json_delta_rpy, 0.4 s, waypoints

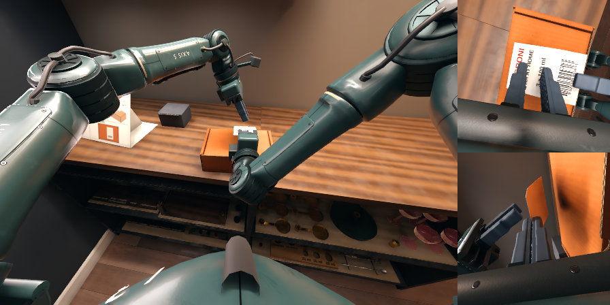R 510 -28 1043, 99 -1 -13, -13 0 -99, 0. L 583 -25 1070, -1 -42 -91, -100 2 1, 18. Base. Head 3 42. Camera 113 4 1327, 74 4 -67, 5 -100 0

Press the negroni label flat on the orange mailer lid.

{"right": {"position": {"x": 0.0, "y": 1.1, "z": -26.5}, "rotation": {"roll": -0.1, "pitch": -0.2, "yaw": 0.0}}, "left": {"position": {"x": 0.7, "y": 0.9, "z": -25.5}, "rotation": {"roll": 0.0, "pitch": -0.1, "yaw": 0.0}}, "base": {"forward": -0.6, "left": -0.1, "turn_left": 0.0}, "head": {"pan": 0.0, "tilt": -0.1}}
